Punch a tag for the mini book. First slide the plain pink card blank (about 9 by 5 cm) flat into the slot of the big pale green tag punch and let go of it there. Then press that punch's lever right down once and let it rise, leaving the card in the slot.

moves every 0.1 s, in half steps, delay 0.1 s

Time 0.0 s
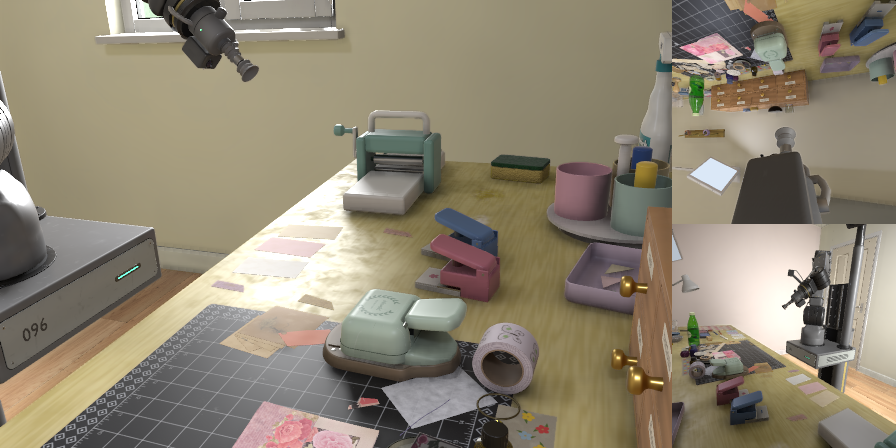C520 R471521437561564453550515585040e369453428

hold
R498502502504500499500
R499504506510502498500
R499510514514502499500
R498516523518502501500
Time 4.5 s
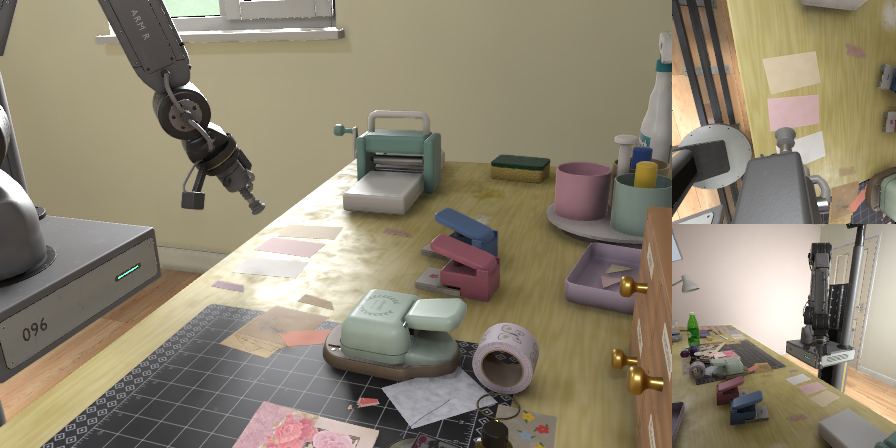C520 R464578481543586527589462476040e411457444

R507520505490500520500
R509528506486500523500
R510534508483500528500
R508536509481500530500
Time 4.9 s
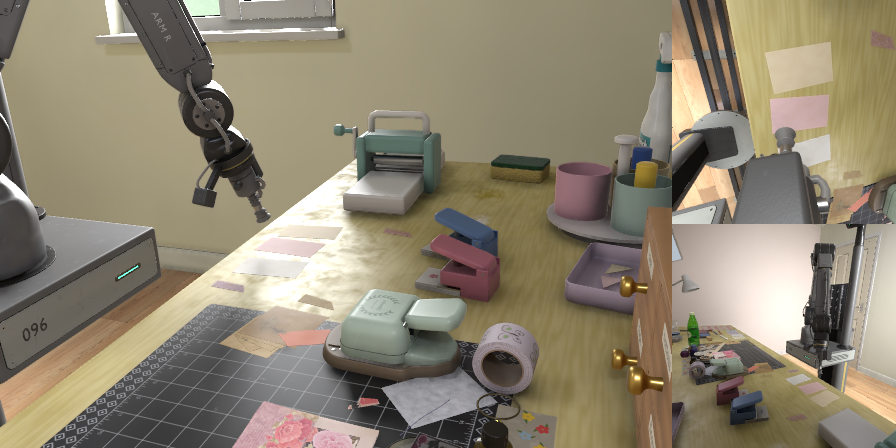C520 R466583482529594518594475479040e414460450

R507536505483500528500
R507534503483500528500
R505528503484500525500
R502522502488500521500e518526533
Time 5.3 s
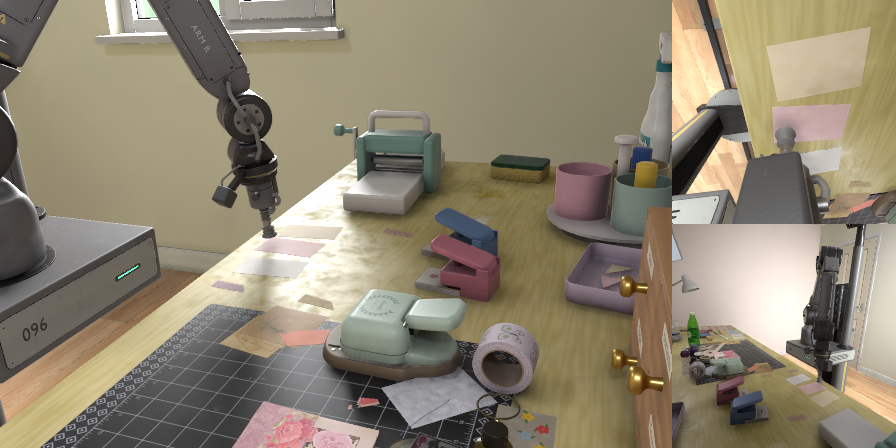C520 R467591483508600505598493481040e421466460

R500516500492500514500e511520524
R500514502e508512511
R500508500e507506503
Re502500500
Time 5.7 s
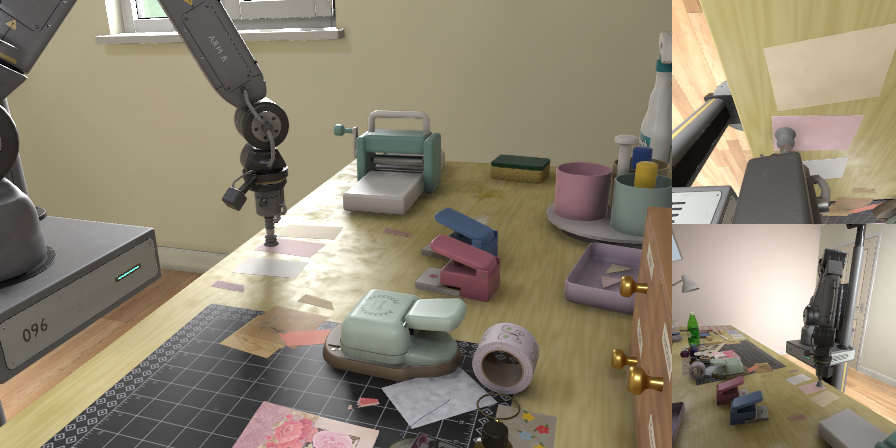C520 R467594483500600501598500481040e424471465

hold
R500502500
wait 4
R500500500500500500460
hold
hold
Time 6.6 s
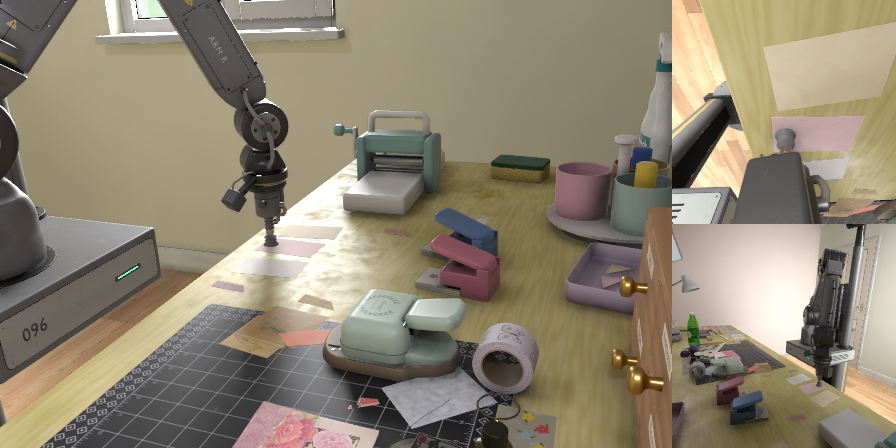C520 R467594483500600501598500481040e424471465

hold
hold
hold
hold
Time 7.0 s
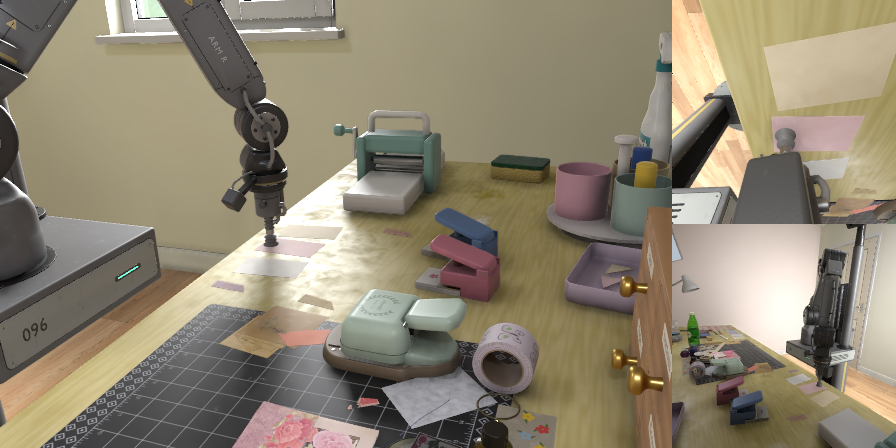C520 R467594483500600501598500481000e424471465

hold
hold
R500498500
R500492500
R499482496
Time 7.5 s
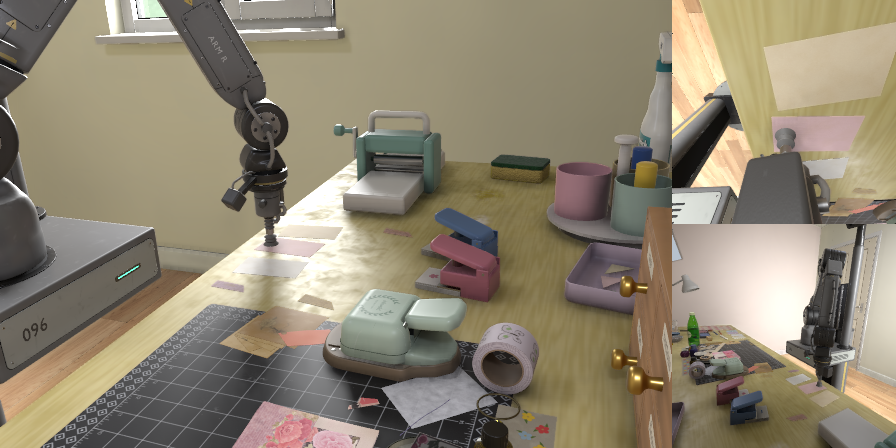C520 R467594483500600501598500481000e424470465

R498470490
R495462464
R491456430
R491462406500498502500
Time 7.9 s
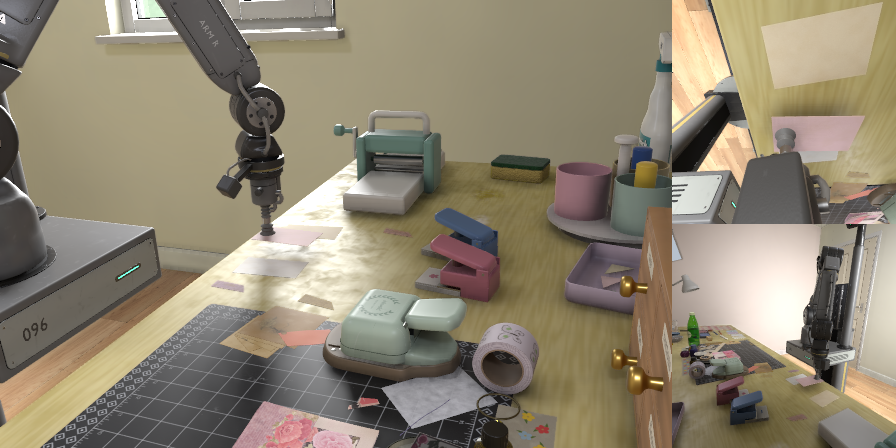C520 R466587478500600501598500481000e421467461

R489472396
R491484394498500502500
R493490394498500502500
R496496393501498504500
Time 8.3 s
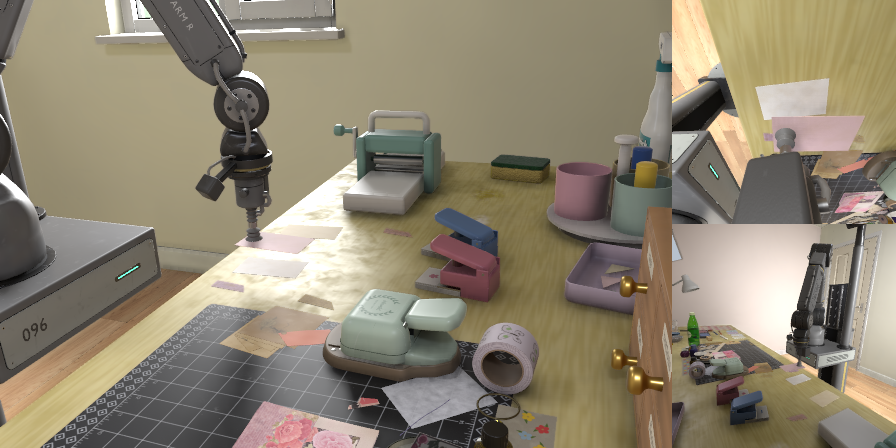C520 R464582455499600501598501482000e417460448

R498502391
R504508391
R511514394500500502500e527510469
R517518407e536516475
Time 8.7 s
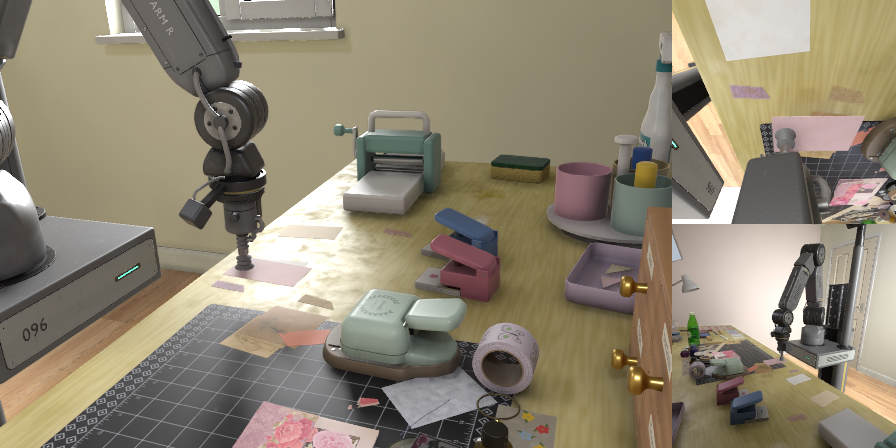C520 R465582431497600502598503483000e418459438

R523522427
R523522451500498500500
R520518474
R514510489
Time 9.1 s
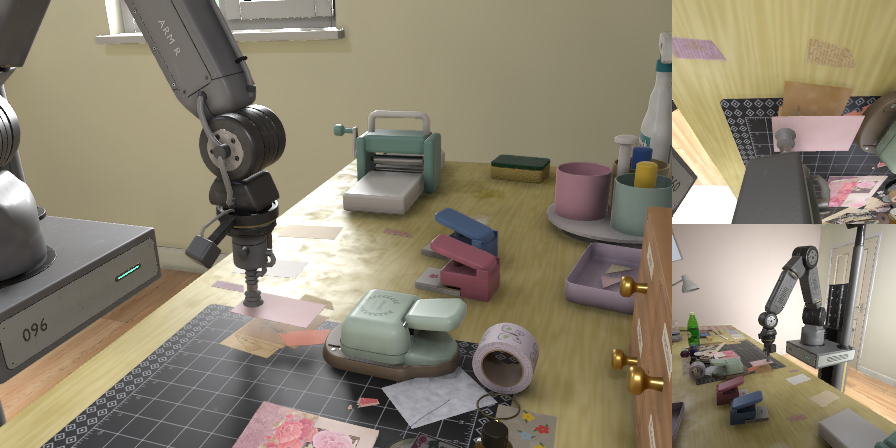C520 R470587416496600503599504484000e428464432

R506504497
hold
hold
R502500500
R515500495500502502500
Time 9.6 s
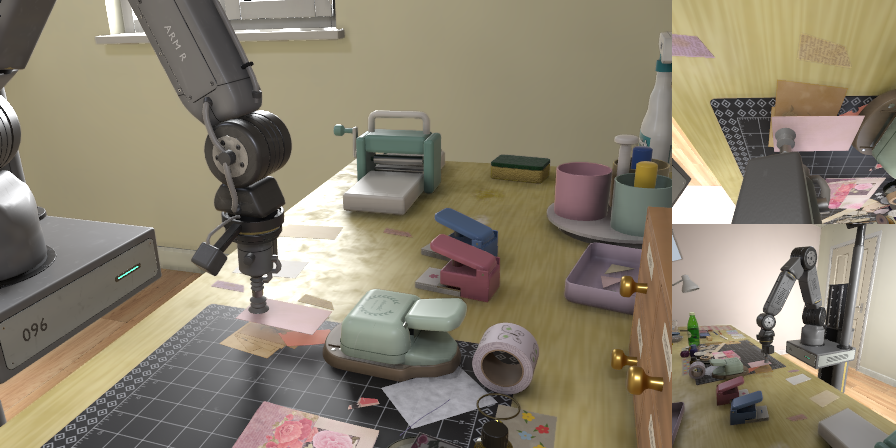C520 R470588416496600502599504483000e429465431

R529502491
R529504491
R519506492
R509508496
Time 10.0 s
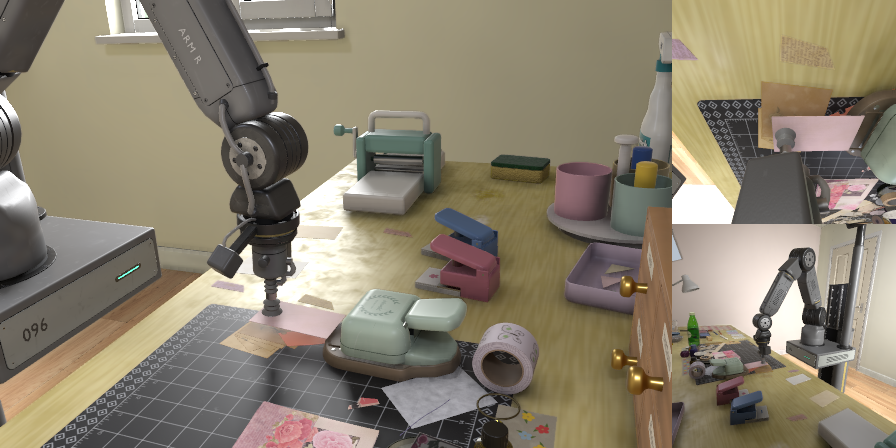C520 R475588414495600503598505483000e432467431

R506508499
R504506497
R503502495
R503500495
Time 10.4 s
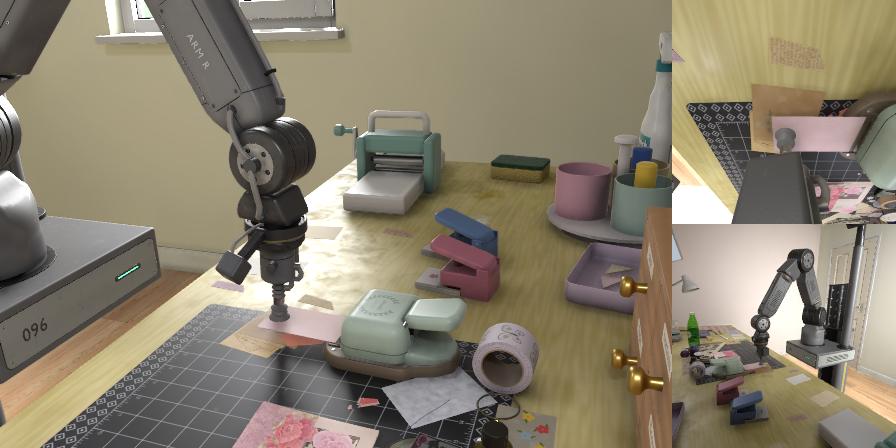C520 R477590413496600503598505483000e434468430

R503500495
R507500495
R513500494
R515500495
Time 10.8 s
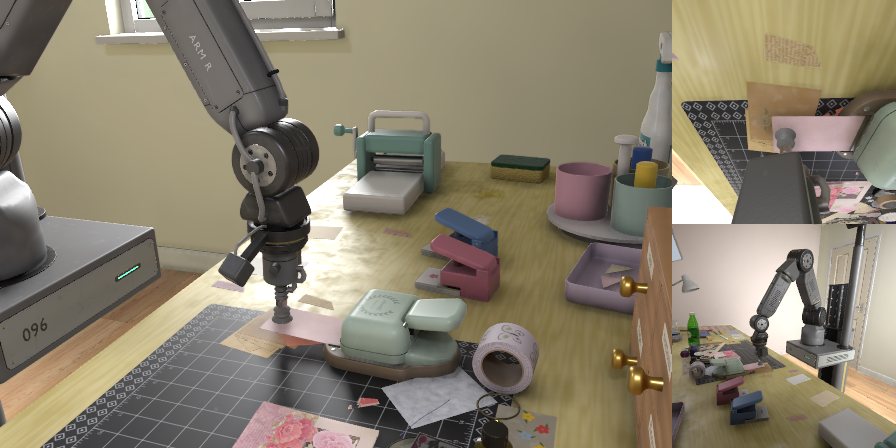C520 R478590412496600503598505483000e434468430

R513500495
hold
R504500499
hold
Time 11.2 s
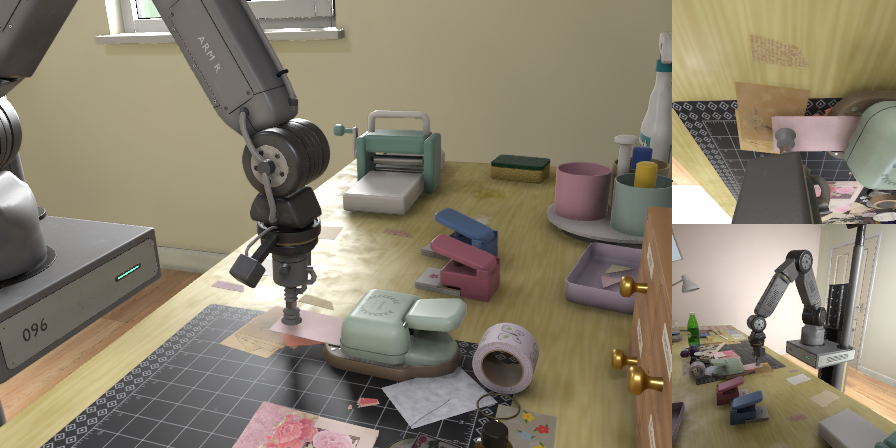C520 R480590411495600503598505483000e436470430

hold
R502500498497498496500
R503502495497498494500
R509502494497500494500
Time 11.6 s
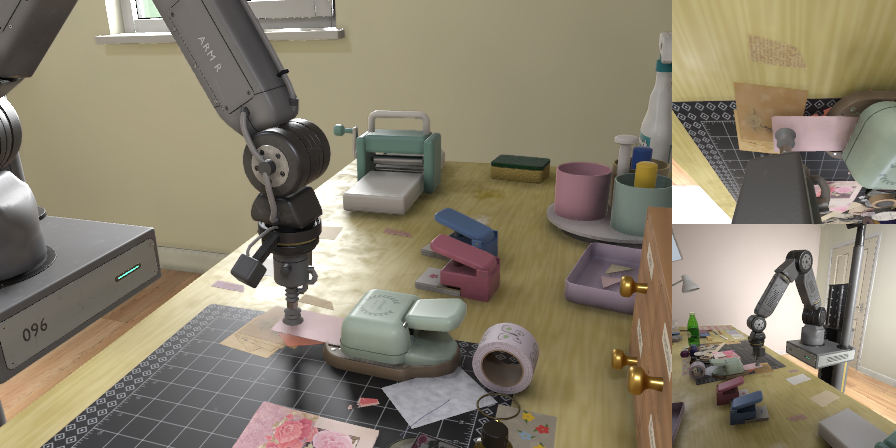C520 R481590411497600502599504483000e435469430

R517502493497500496500
R523502490
R524502489500500498500
R526500489
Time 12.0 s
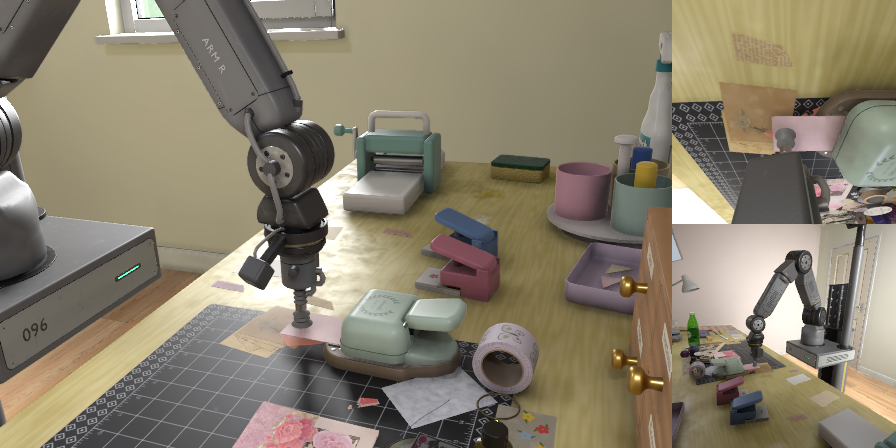C520 R484590410499600500599501483000e437470429

R526500489
R526500489
R523500490
R517500493
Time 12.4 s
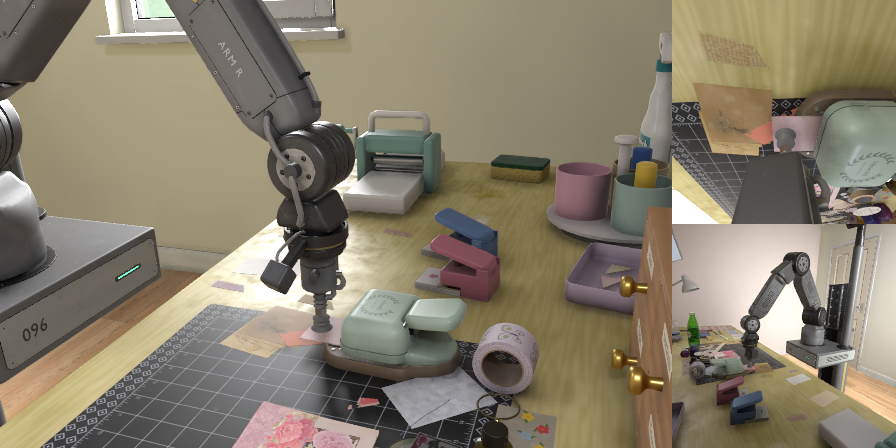C520 R491590407500600500599500483000e440473428

R511500494
R508500497
R504500499500500500530
hold
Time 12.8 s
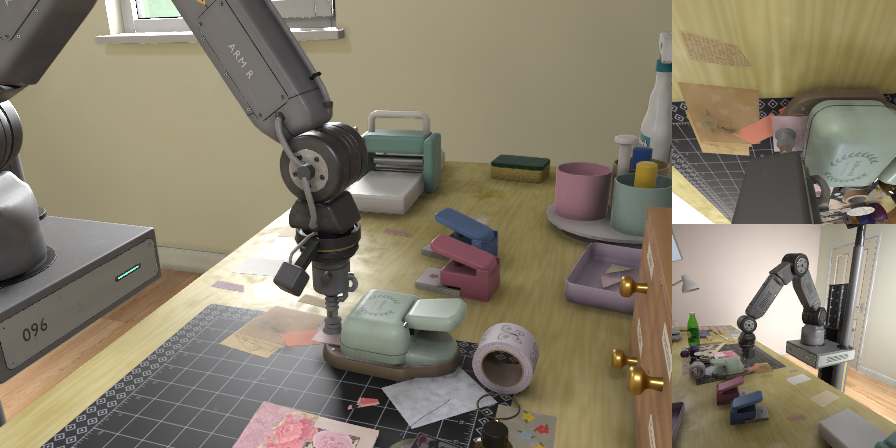C520 R493590406500600500599500483000e441474428

hold
hold
hold
hold
hold
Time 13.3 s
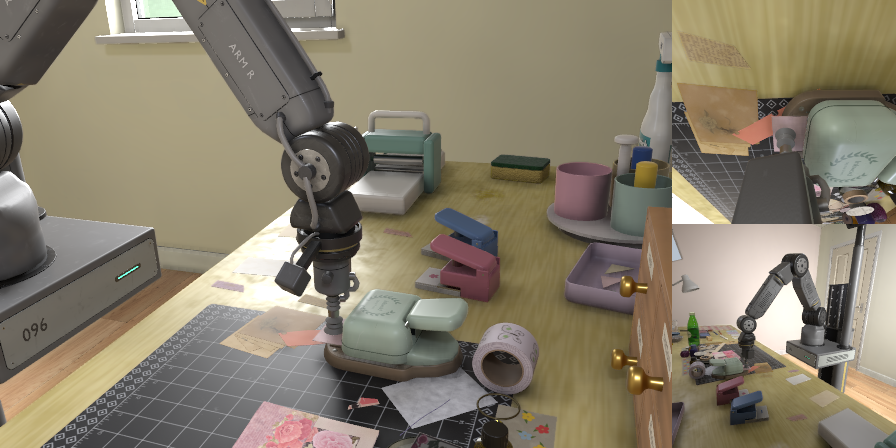C520 R493590406500600500599500483000e441474428

hold
hold
hold
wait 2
R500492500
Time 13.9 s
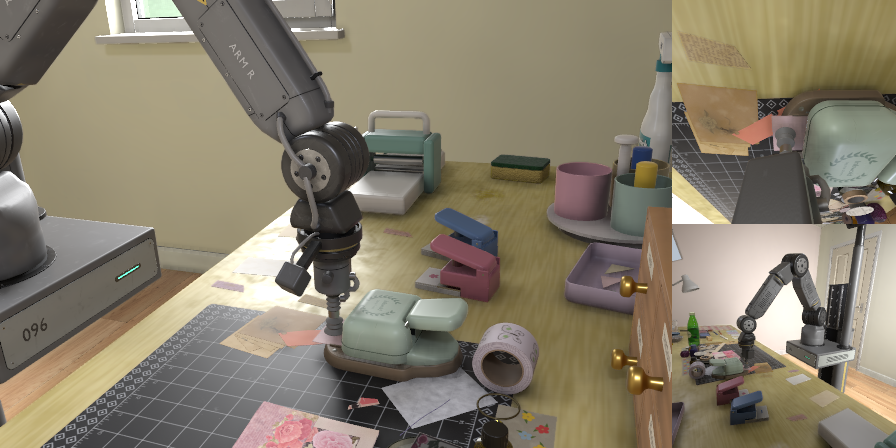C520 R493590406500600500599500483040e441474428

R498484500
R498474500499500496500
R504464497497500494500e478480512
R519444490496500491500e474478513
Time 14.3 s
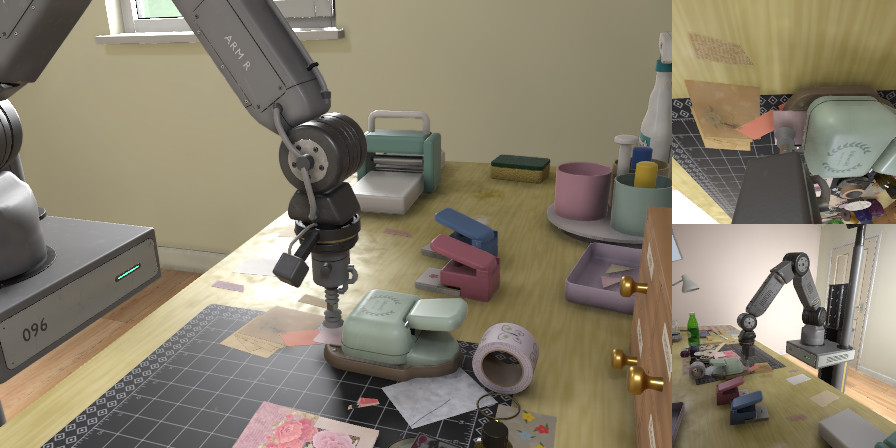C520 R493587406501600500599499483040e438472428

R540430484495498487500
R560438475493498485500
R575458466493500485500
R584476462493500483500
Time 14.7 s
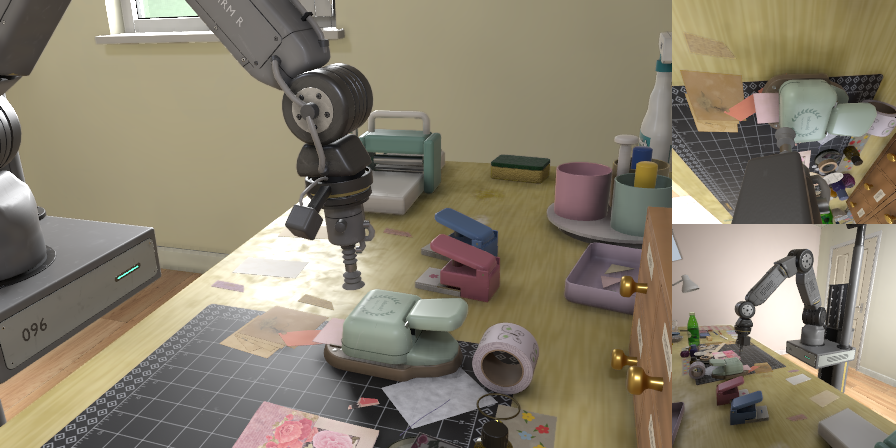C520 R501574402510599496598489485040e434468430

R588490461493500483500
R581500465493500483500
R572506470493500485500
R553506478495500485500
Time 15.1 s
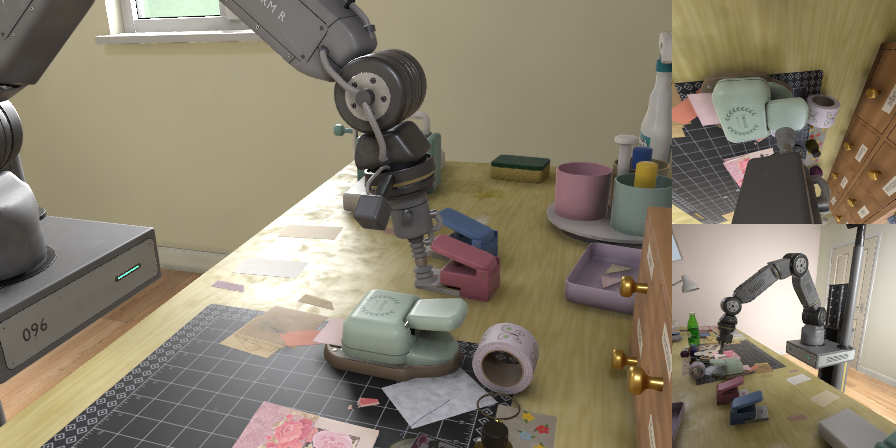C520 R519571394522597491596477485040e441474426

R532506488496500489500
R515504493497500492500
hold
R500500500
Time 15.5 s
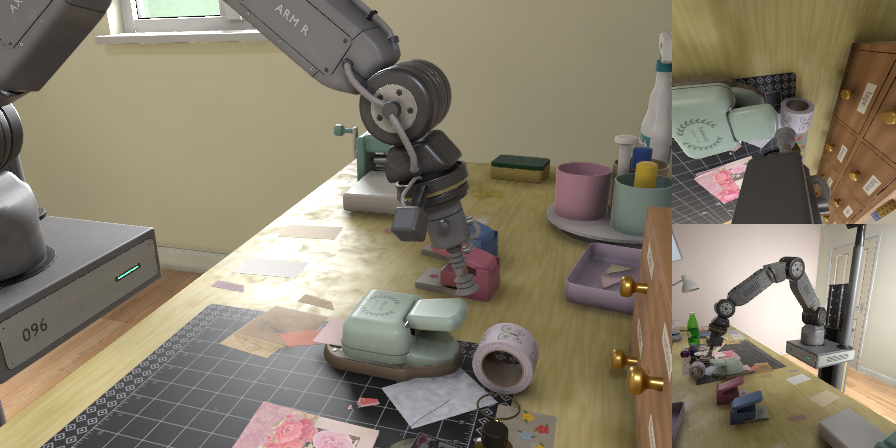C520 R527572391530595488594469486040e445478425

hold
hold
hold
R504506511
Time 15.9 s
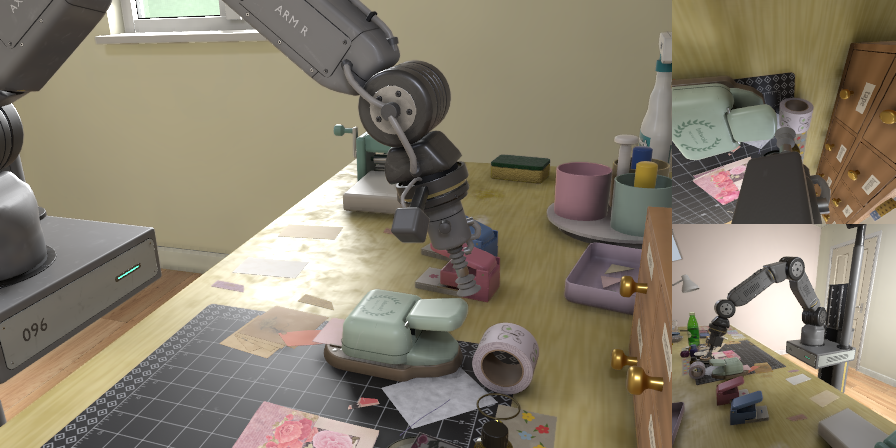C520 R528572391530594487594468486040e444478425

R506512519
R505516517
R503520508
R508530499e519522505
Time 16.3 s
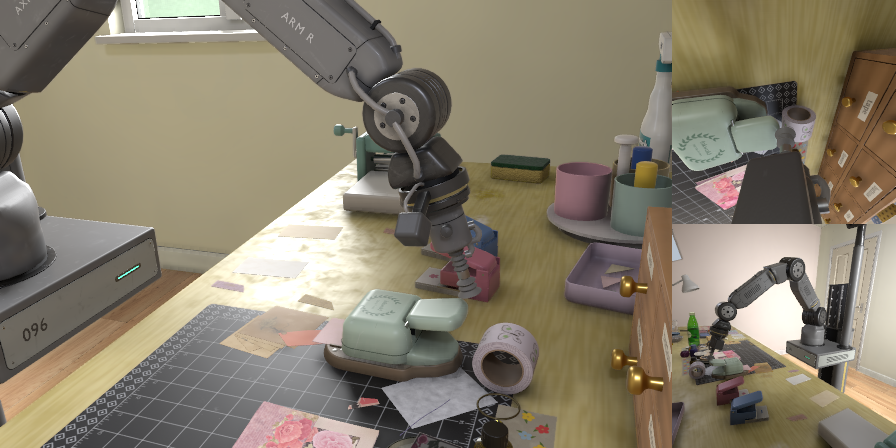C520 R528575394530594487594468486040e446479426

R513540494e525528502
R511544496e523528494
R506548497500502502500
R502546498
